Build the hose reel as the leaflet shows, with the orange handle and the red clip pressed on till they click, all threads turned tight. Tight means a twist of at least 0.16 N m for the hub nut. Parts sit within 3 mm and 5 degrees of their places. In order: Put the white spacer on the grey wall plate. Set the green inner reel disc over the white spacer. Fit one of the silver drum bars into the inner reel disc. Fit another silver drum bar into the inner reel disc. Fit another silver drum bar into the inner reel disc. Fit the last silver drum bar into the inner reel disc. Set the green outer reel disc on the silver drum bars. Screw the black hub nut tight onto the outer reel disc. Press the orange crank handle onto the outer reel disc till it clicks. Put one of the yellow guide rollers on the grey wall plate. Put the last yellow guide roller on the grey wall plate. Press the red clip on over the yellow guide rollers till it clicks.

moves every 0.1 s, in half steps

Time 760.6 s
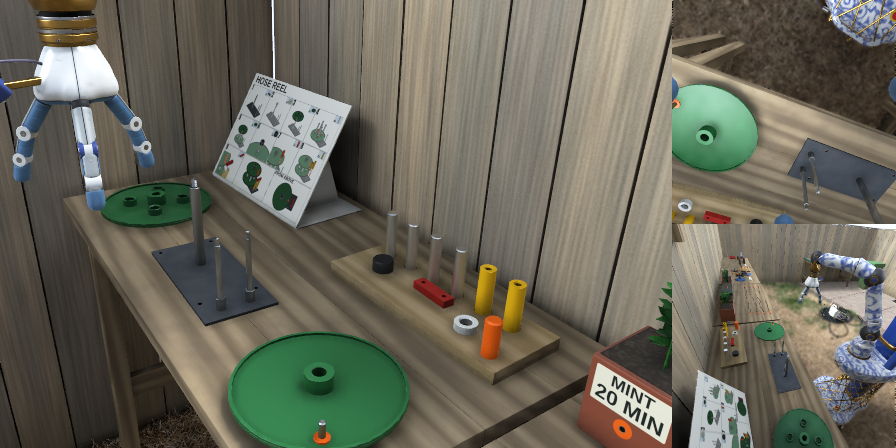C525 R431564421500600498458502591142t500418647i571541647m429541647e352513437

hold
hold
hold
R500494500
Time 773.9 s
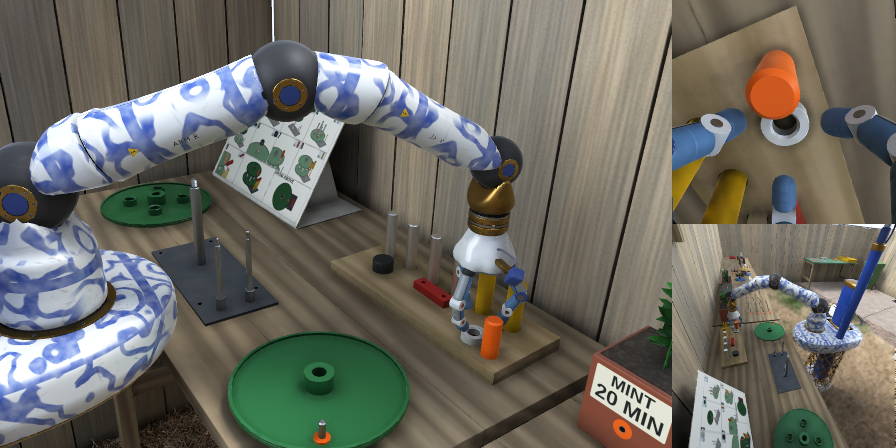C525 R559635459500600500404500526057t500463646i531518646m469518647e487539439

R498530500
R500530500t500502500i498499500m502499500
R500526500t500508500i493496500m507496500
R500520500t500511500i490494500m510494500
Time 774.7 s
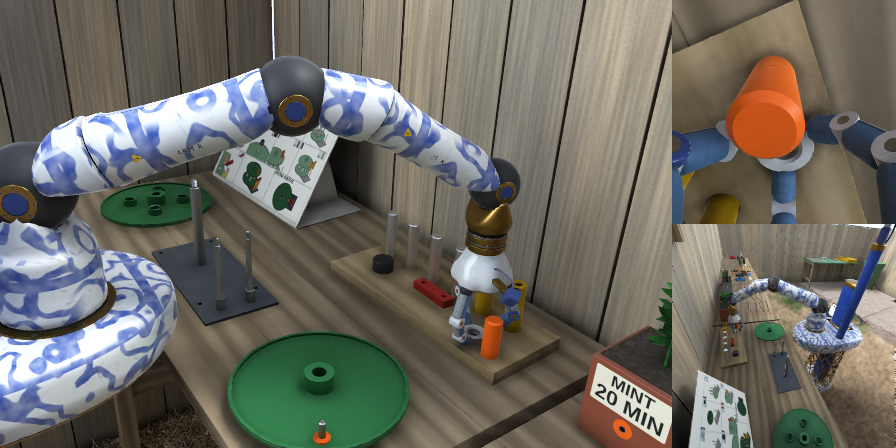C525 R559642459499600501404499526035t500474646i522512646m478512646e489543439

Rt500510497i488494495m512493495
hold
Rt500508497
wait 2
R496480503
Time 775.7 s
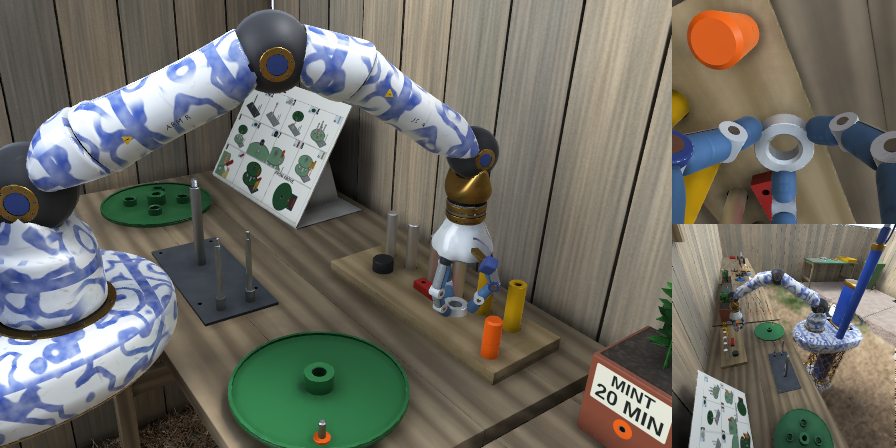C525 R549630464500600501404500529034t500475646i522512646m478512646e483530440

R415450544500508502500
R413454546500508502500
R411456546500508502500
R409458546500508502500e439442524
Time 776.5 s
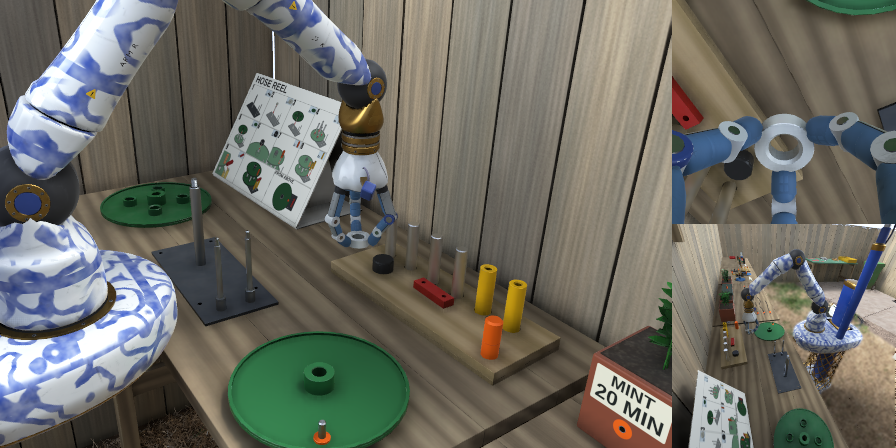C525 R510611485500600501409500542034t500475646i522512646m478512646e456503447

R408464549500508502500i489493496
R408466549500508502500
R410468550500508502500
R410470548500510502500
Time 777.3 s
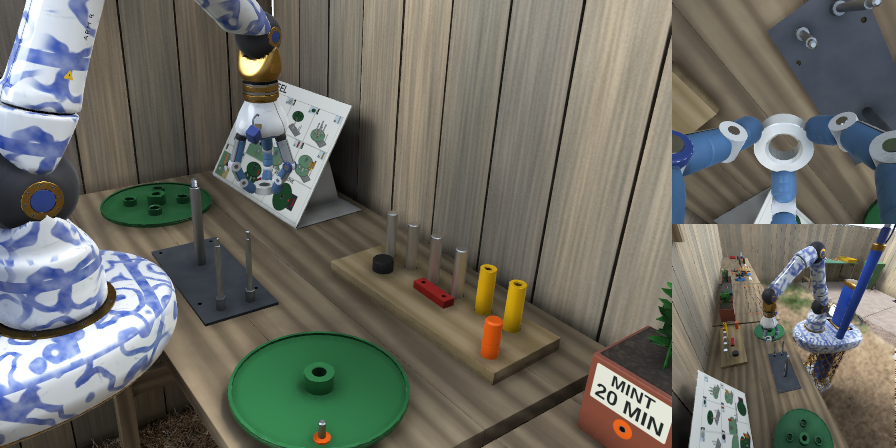C525 R471598506500600501415500553034t500475646i522512646m478512646e432492449

R406476551500510502500
R406480551500510502500
R408484549500508502500
R410490548502508502500
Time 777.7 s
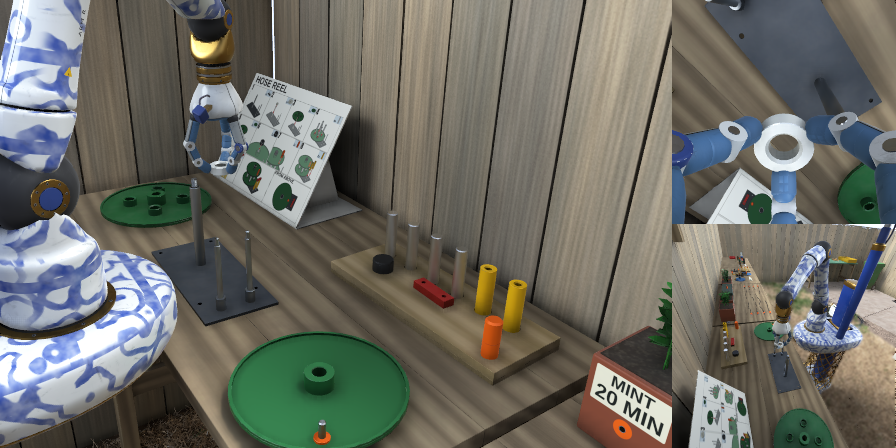C525 R448594519500600501420500560034t500475646i522512646m478512646e425491450

R417496543502508502500
R438508533500506502500
R462518521
R483514510
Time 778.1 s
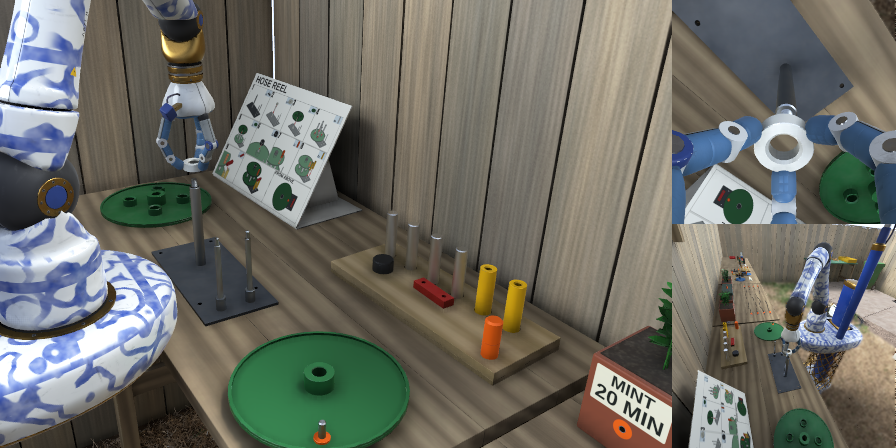C525 R436595525500600500422499563034t500475646i522512646m478512646e423492455

hold
hold
hold
hold
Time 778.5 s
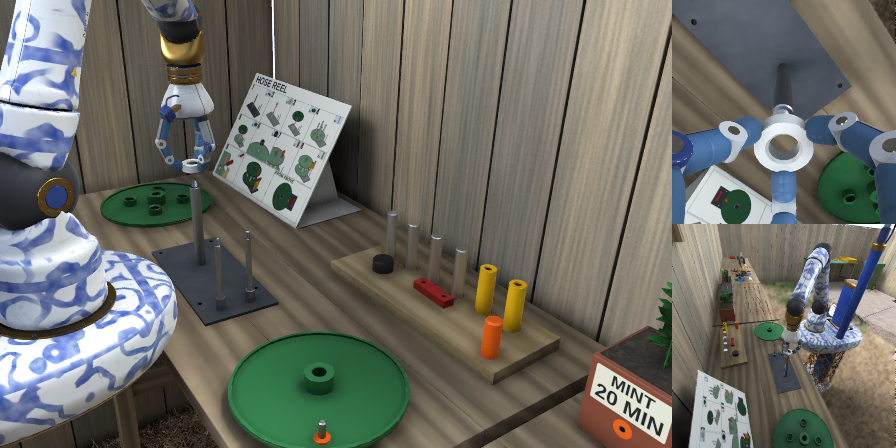C525 R436596525499600501422499563034t500475646i522512646m478512646e424492455

R502510498500502500500
R502522498498502500500
R502526498
R500524500
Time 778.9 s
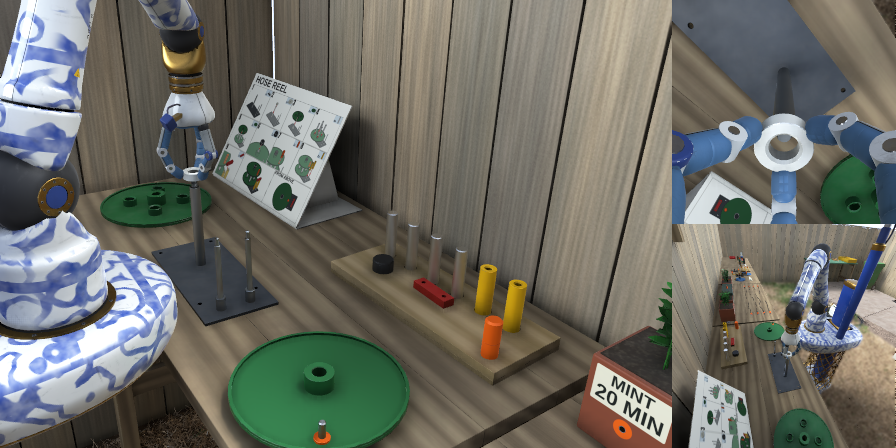C525 R436601525499600500423499563034t500475646i522512646m478512646e425493457

R500524500
R500524500
R500524500
R500524498
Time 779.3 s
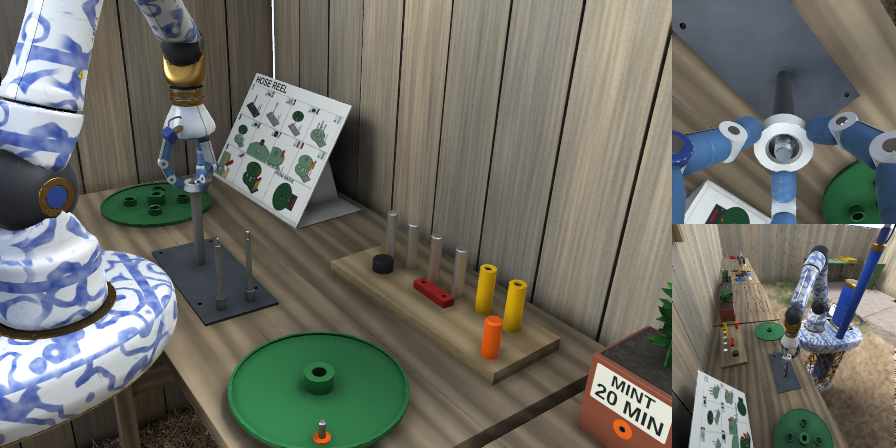C525 R436606525499600500423500563034t500475646i522512646m478512646e426494460

R500522500
R500518500
R500512500
Ri489493495m511494496
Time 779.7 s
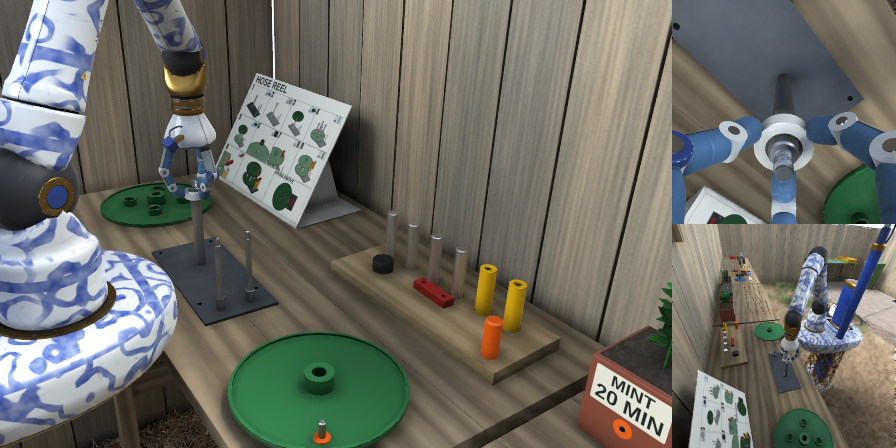C525 R436610525499600500423499564034t500475646i522512646m478512646e427495462

hold
hold
R500502500501500496500t500507497i492494496m508496497
R500506500503500492500t500505498i493495497m506496498
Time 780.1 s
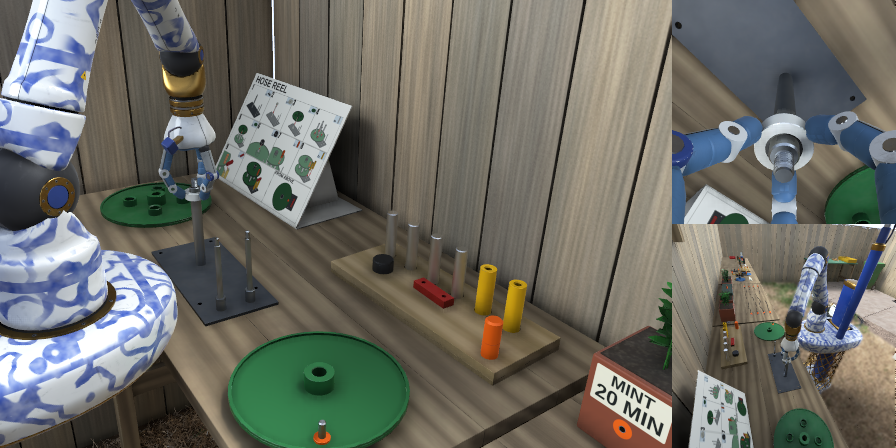C525 R436610525501600500423501563034t500475646i522512646m479513646e427495462

R498512498506500485500t500504498i494496497m505497498
R498518498509500479500t500504499i495497498m504497499
R496524499510500472500t500503499m503498499
R496528499512500468500i496497498
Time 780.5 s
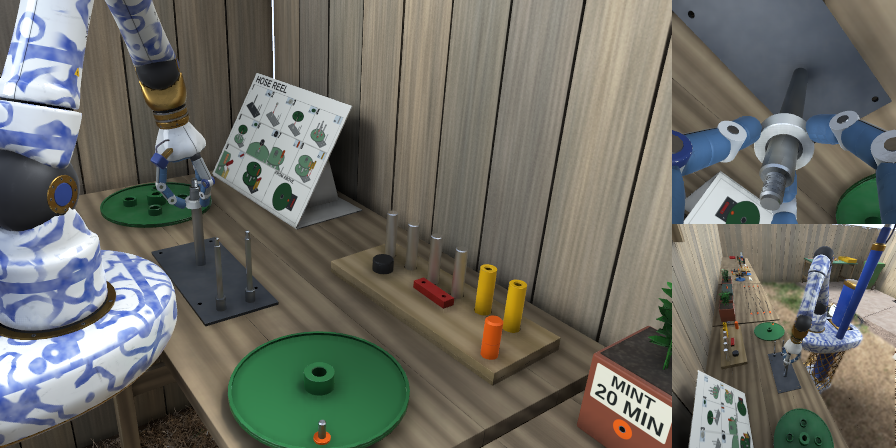C525 R436614525516599506423509564035t500474646i523512646m478513646e421495463

R496530499514500466500i496498499
R496530499514502468500t500502499i497498499m502498499
R496532499514502468500
R496532499512500466500t500503499e422522537
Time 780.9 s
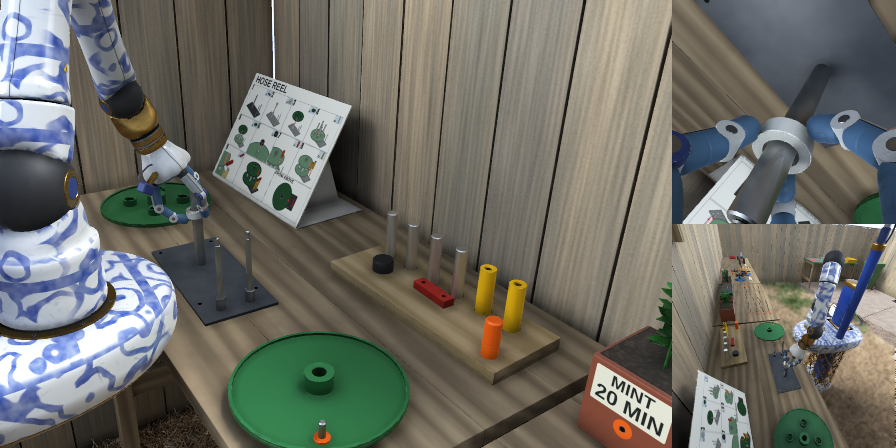C525 R435622524543589516428523566037t500474646i523512646m477512647e409497468

R496530499512500468500i496498499m503499499
R496530499512500472500
R498540500508500483500
R498552500i499500500m504499499
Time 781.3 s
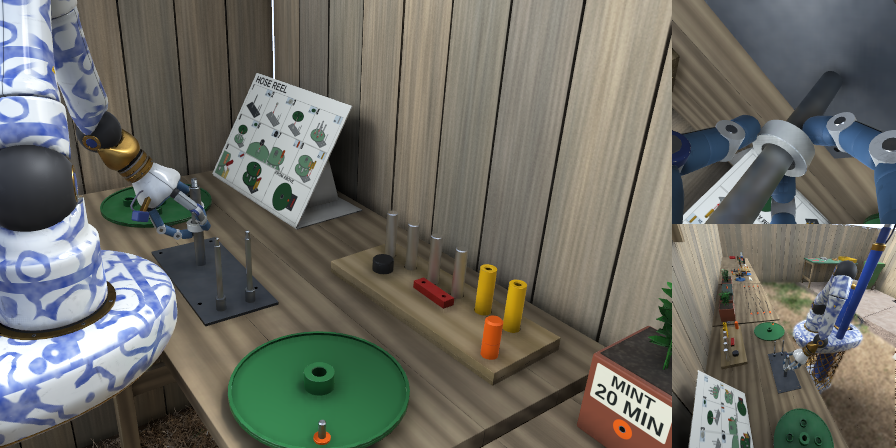C525 R436630524557579522432530567035t500473646i521511645m477513647e394504477

R498558500
R498554498
R498542498i498500500m503498499
R498530500
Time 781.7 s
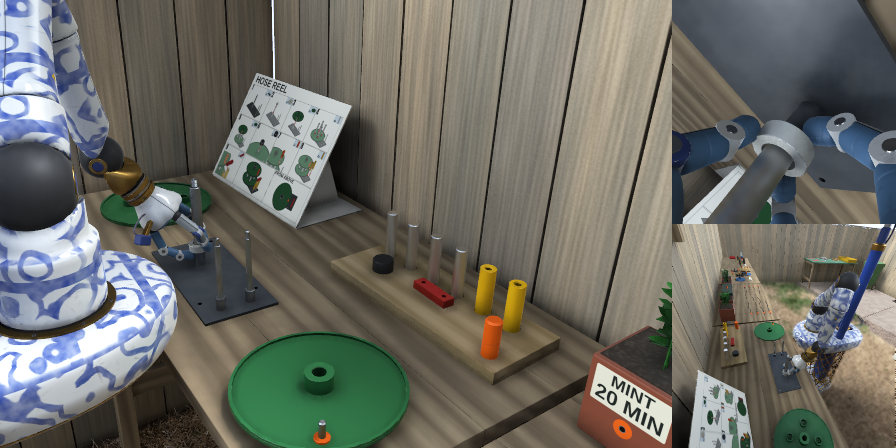C525 R436639524557579522432530567035t500473646i521511646m477513647e390512485

R498516500
R498506500
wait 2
Rt500502499m503499499
Rt500501500m501500500
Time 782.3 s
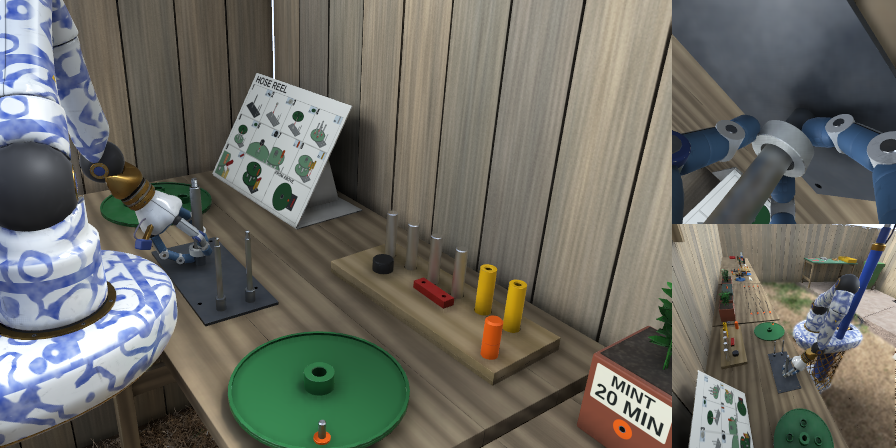C525 R436642524557579522432530567035t500473646i520511646m477512647e389514487

Rt500499500i501500500m499500500
Rt500499500i502501500m499501500
Rt500498500m498501500
Rt500498500i503502500m498502500
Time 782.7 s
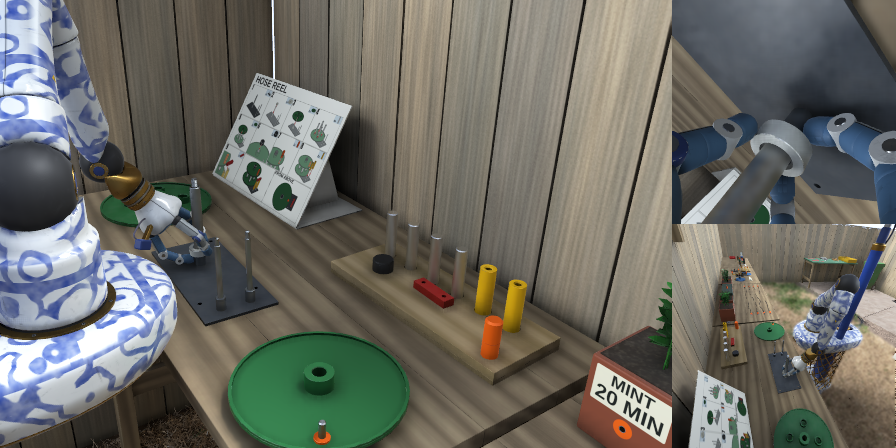C525 R435642524557579522432530567038t500471647i521512646m475513647e389514487

Rt500496500i506504501m495503500
Ri506504501m496503500
Rm498502500
Ri503502500
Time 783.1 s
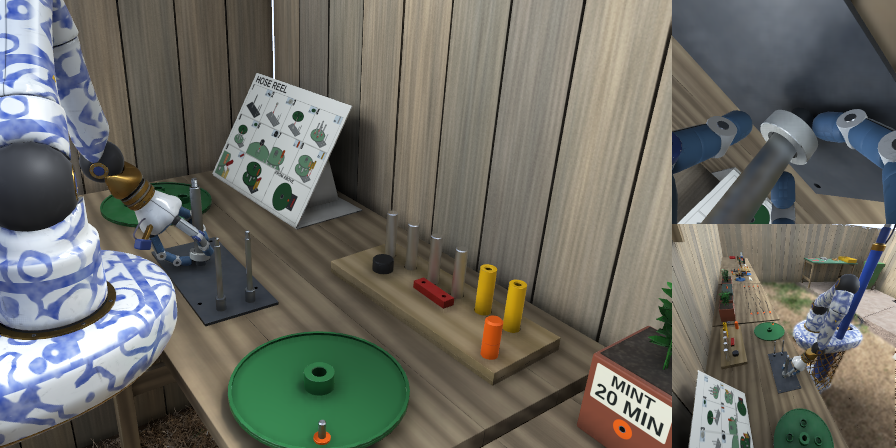C525 R435642524557579522432530567049t500467647i527516647m471516647e389514487

hold
R496500499
R494500497
hold
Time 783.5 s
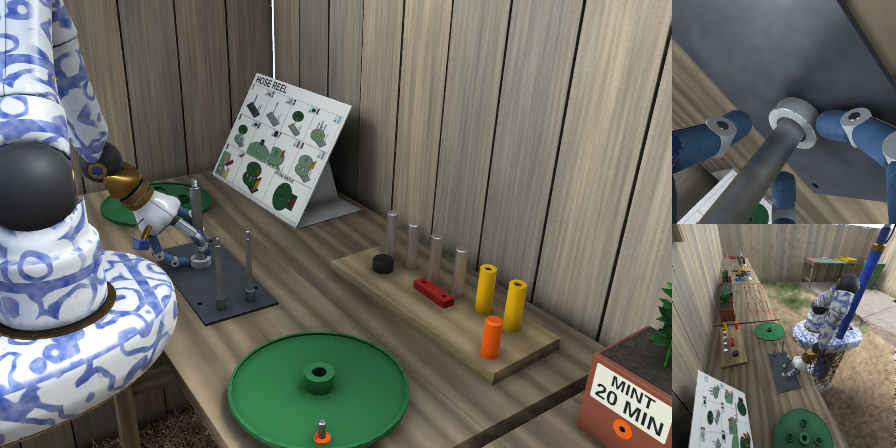C525 R434642524557579522432530567050t500467647i528517646m471516647e389514487

hold
hold
R489488495
R477476491
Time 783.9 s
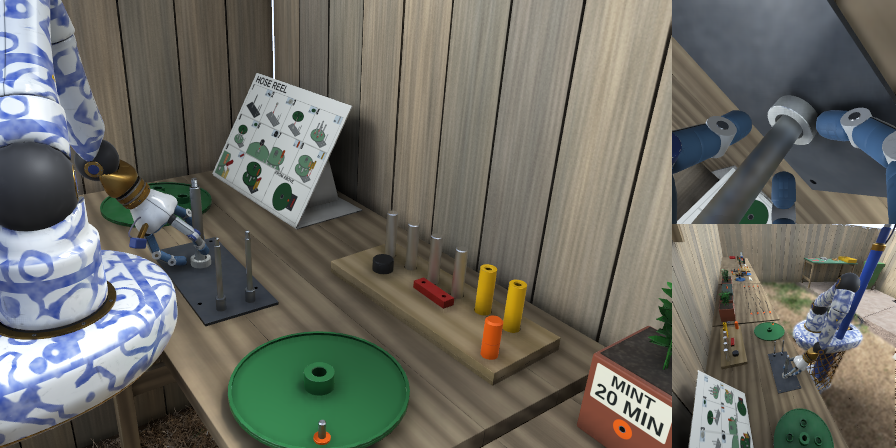C525 R433641523557579522432530567050t500467647i528517646m471516647e389513486

R468462486
R466452486
R472446490
R479444497498502502500
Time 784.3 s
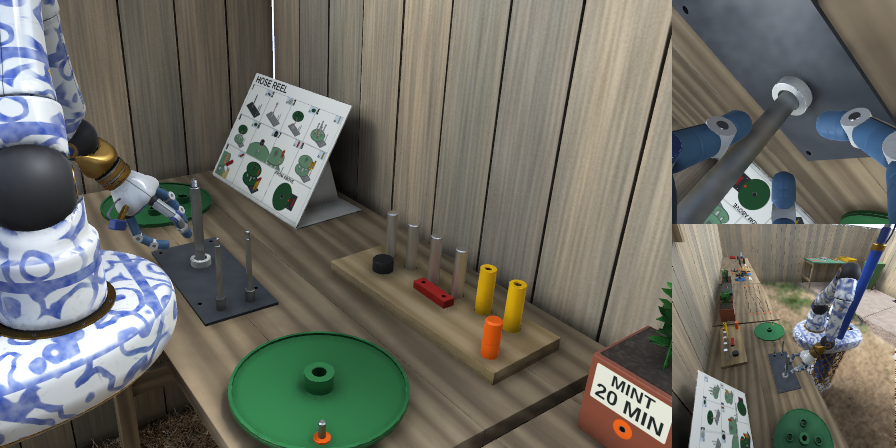C525 R426631521557579522432530567050t500467647i528517646m471516647e390505477

R476458515498506512500
R465476539495508525500
R458492562494510531500
R456502577494510533500
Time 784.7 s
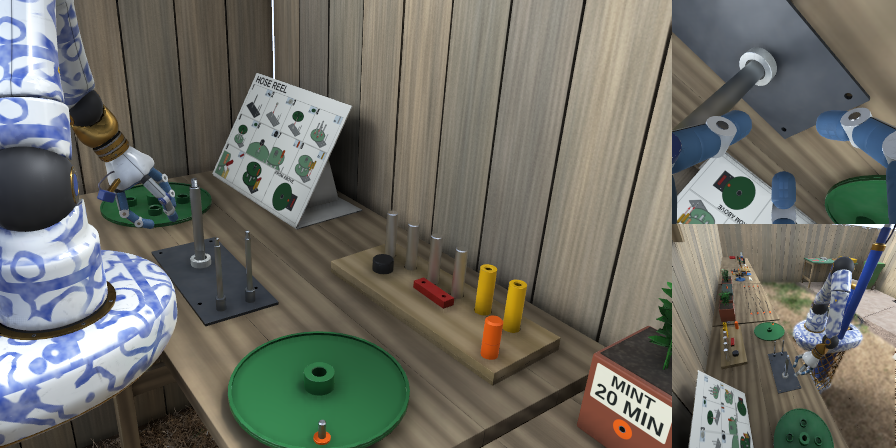C525 R417625531542589515432520571050t500467647i528517646m471516647e398501474

R457508588492510533500
R458512596492512531500
R463516600494510529500
R465518604494510527500
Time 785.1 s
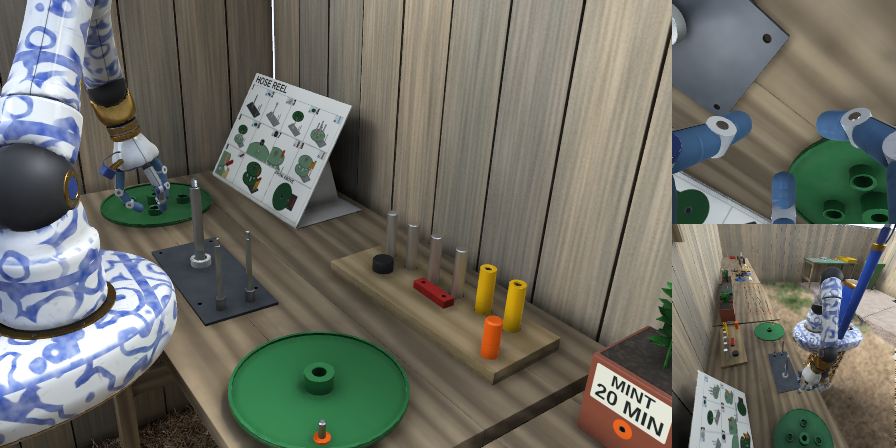C525 R407628552522597507435509576050t500467647i528517646m471516647e407510486

R469518603495510525500
R471520603495508523500
R475522598495508521500
R478524592496506519500
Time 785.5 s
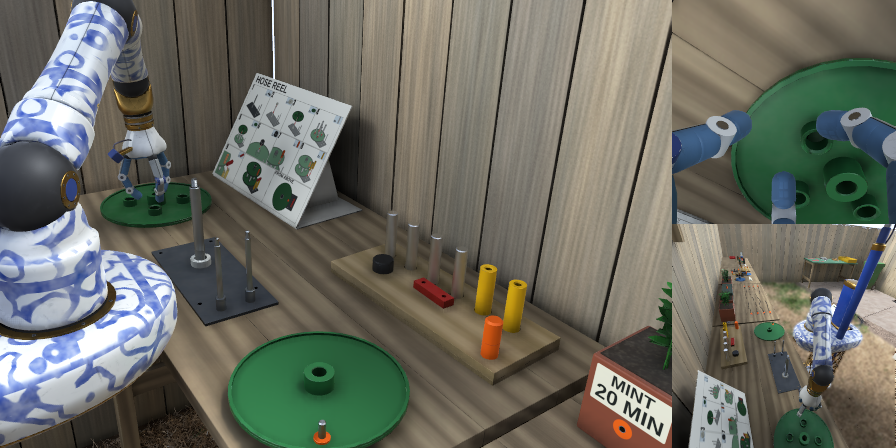C525 R401632574505600500440503580050t500467647i528517646m471516647e413529501

R485524569498504512500
R492524543499504506500
R495514521501502504500
R499506506
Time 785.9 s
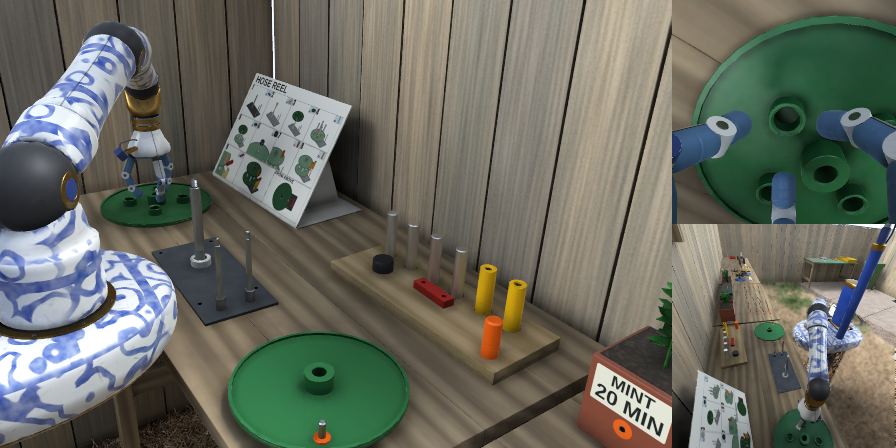C525 R398635582499600499441501581050t500467647i528517646m471516647e412543507

hold
hold
R498512500502504500500
R496524499502508500500
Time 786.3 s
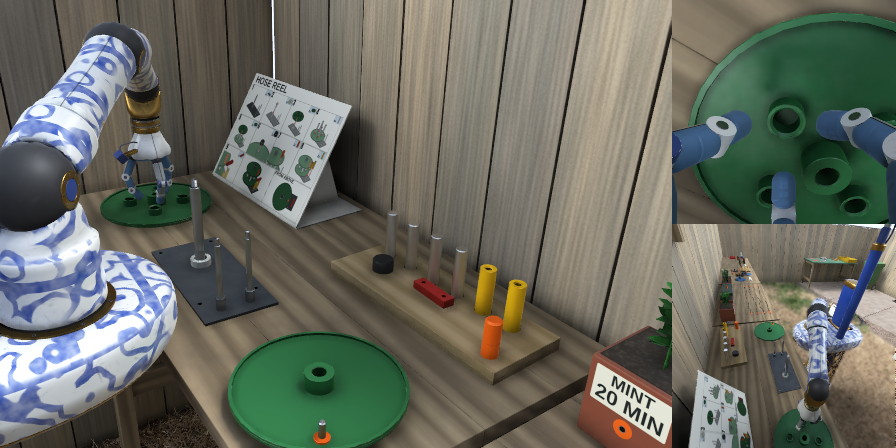C525 R398636582500600500442500582050t500467647i528517646m471516647e412544507

R496532499500508500500
R498536500t500503500i498499500m503498499
R500530500t500505500i496498500m505497499
R502522500t500505500m505497500
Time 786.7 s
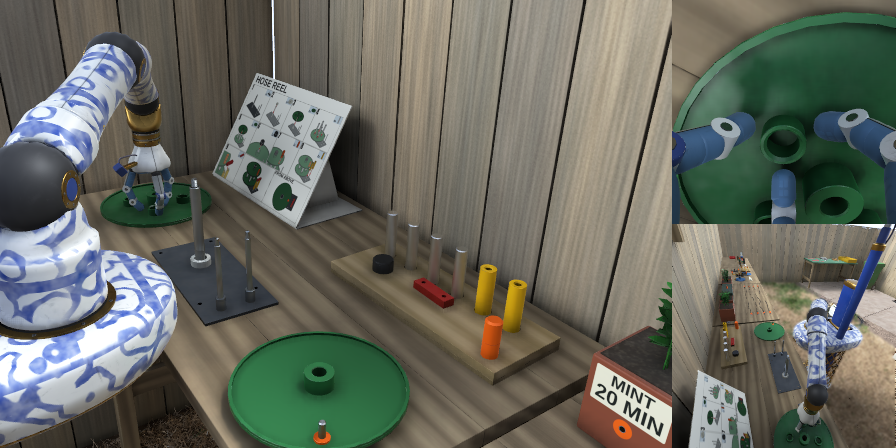C525 R398644582500600499445500584043t500471647i526515646m475514646e411548509

R502512500t500505500i496498500m504498500
Rt500505500i496497500m504498500
Rt500505500m504498500
R500498500t500505500i496498500m504498500
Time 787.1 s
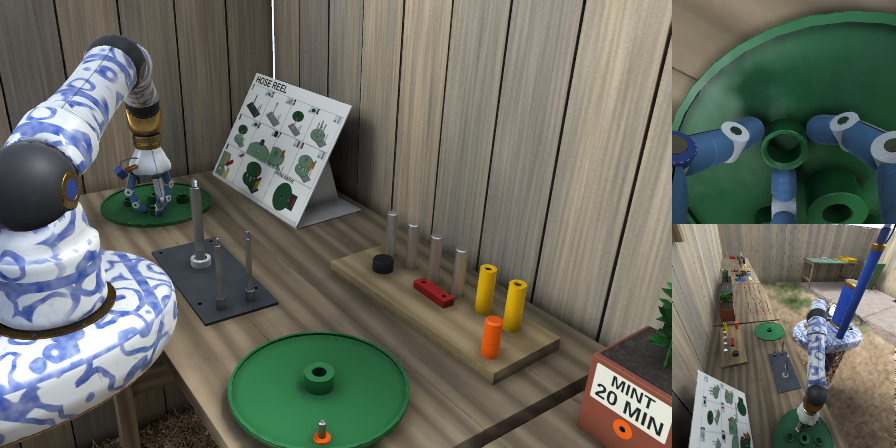C525 R398645582500600500445500584033t500477647i522513646m479512647e412549509

Rt500505500i496498500m504498500
Rt500499500i496498500m504498500
Rt500501500i500499500m501500500
Rt500516493i482489490m519489490
Rt500531482i465480474m535480473
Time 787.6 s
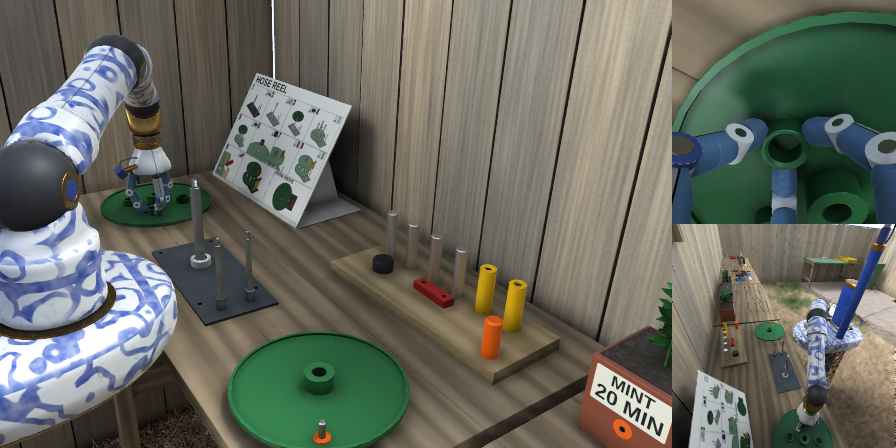C525 R398645582500600500445500584026t500480646i519511646m483510646e411549509

Rt500539472i456475458m543475457
R500496500t500537473
R500482500t500536474m541475459
R502462500
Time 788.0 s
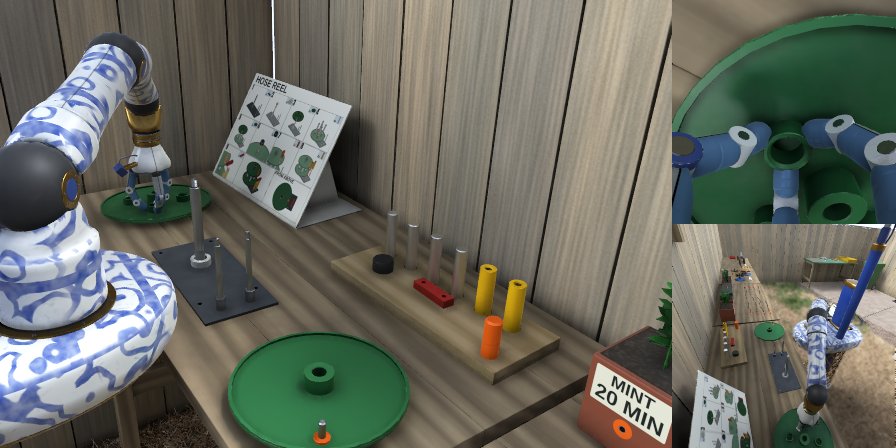C525 R398643582500600499445500583024t500482645i518512646m483511646e412548509

R503440496t500534476m541474458
R505422489502502500500
R509410479502504502500
R516406466500506502500
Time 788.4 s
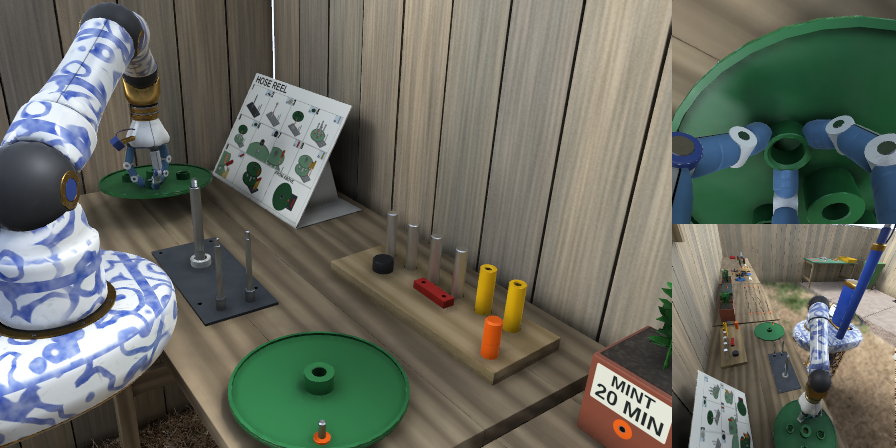C525 R400626578499600500447499585024t500482644i518512646m483511646e413536504

R522408453500508500500
R527416442500510500500
R531428433500512500500
R536436425500512500500
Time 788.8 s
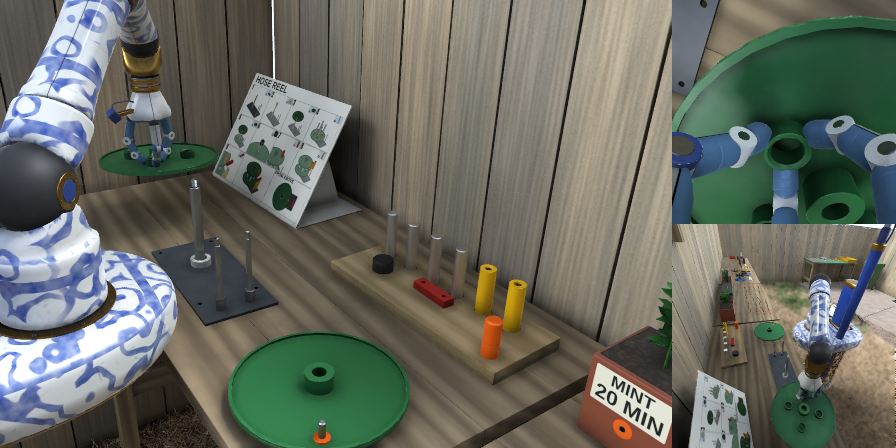C525 R406609565499600500454499589024t500482644i518512646m483511646e417517492

R540442420500512500500
R541448416500514500500
R541456414500516500500
R543462412500516500500
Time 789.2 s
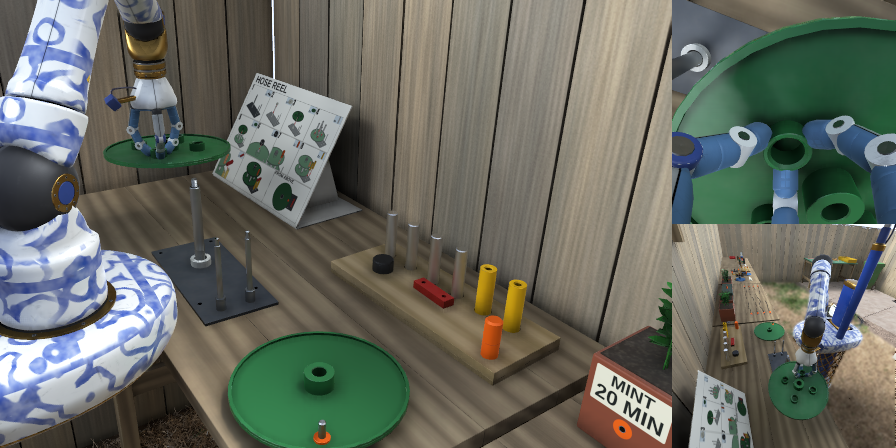C525 R415598547500600501464499593024t500482644i518512646m483511646e420501475

R545466411500514500500
R544472409500514500500
R546478407500516500500t500533477i458474458m542475457
R546482407500516500500
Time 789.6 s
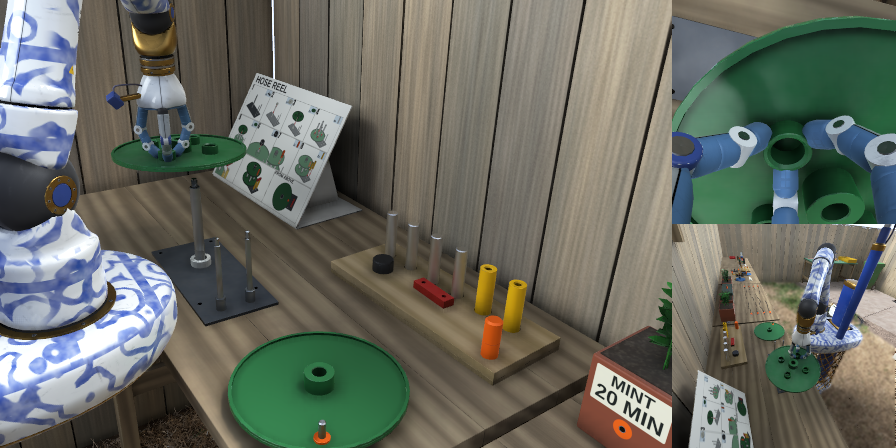C525 R424593527500600502475498597024t500482644i518512646m483511646e419492456

R543488414500514500500
R538496420500514500500
R530504439500510500500
R521508461498506500500
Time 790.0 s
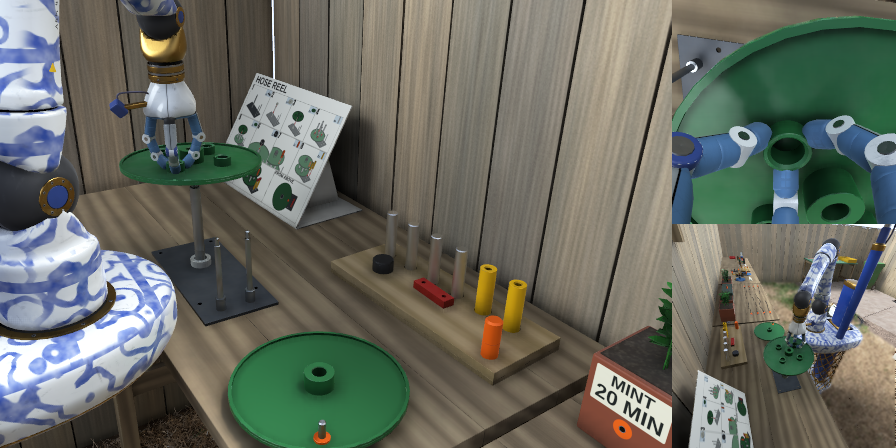C525 R432593511499600502483498599024t500482644i518512646m483511646e416488443

R510506483
R501502496500502500500
hold
hold
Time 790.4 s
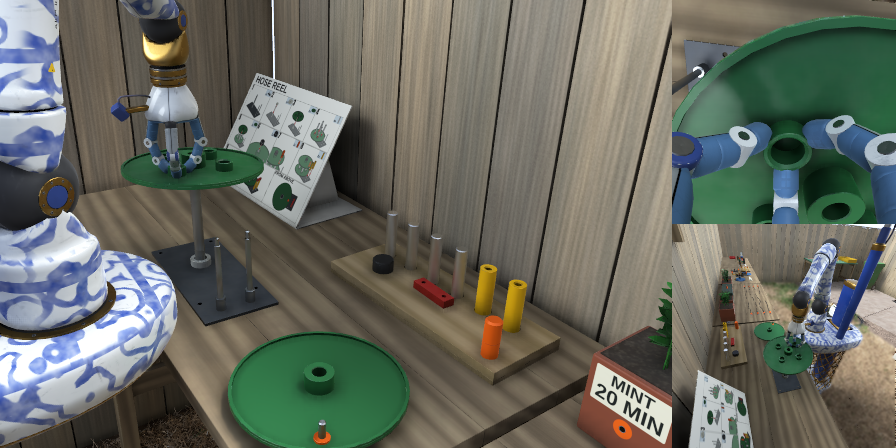C525 R432594510499600501485499599024t500482644i518512646m483511646e415487442

R502508498
R502518498
R500520500
R500520500
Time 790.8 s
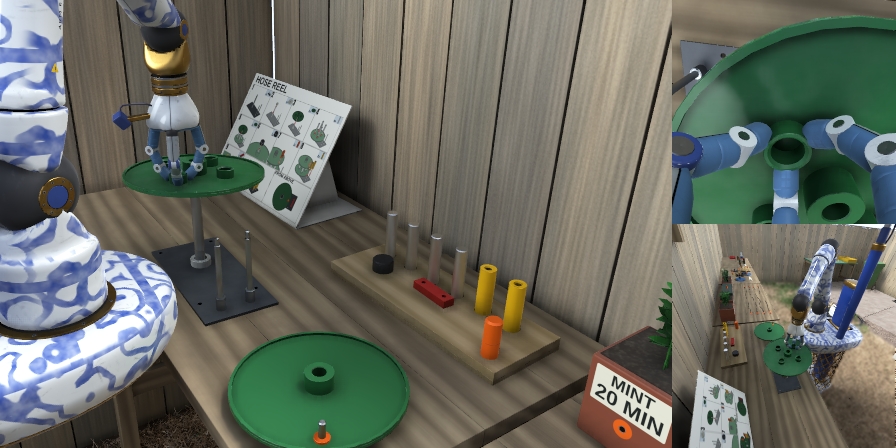C525 R433598510499600501485499599024t500482644i518512646m483511646e417488444

R500518498
R500516500
R500514500
R500514500
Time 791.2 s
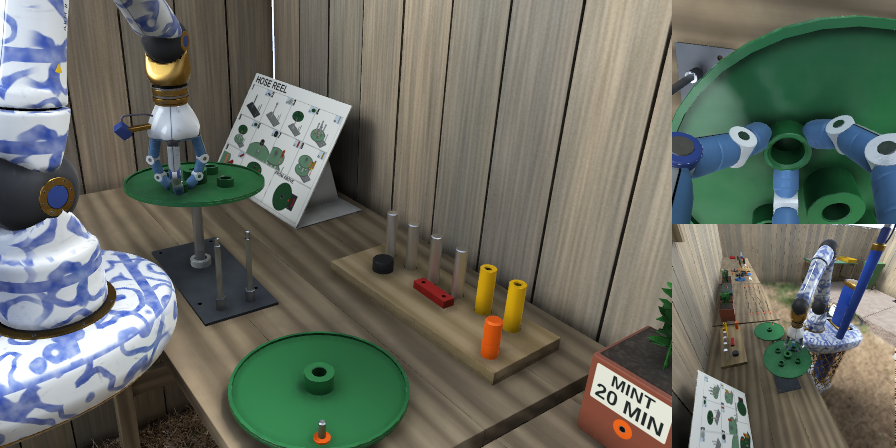C525 R433602510499600501484499599024t500482645i518512646m484511646e418489446

R500512500t500533478i457475457m542475456
R500510500
Rm541475458
R502500500
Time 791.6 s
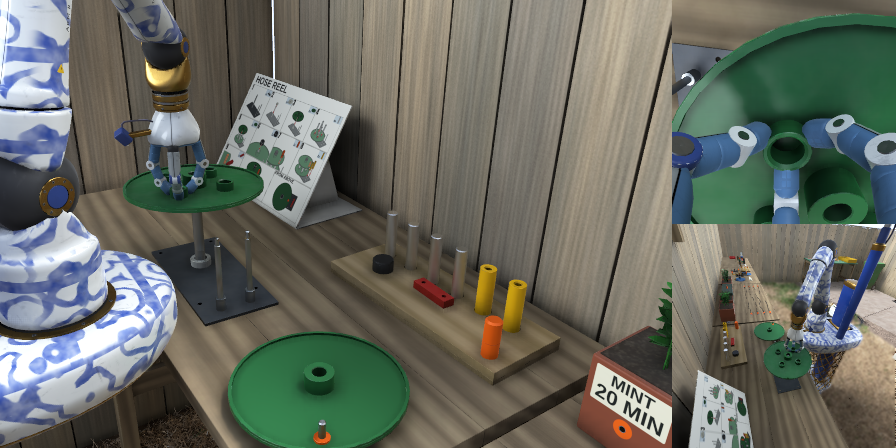C525 R432604510499600501484499599024t500482645i519512646m484511645e419489448

hold
hold
R500510500500498498500
R500522500
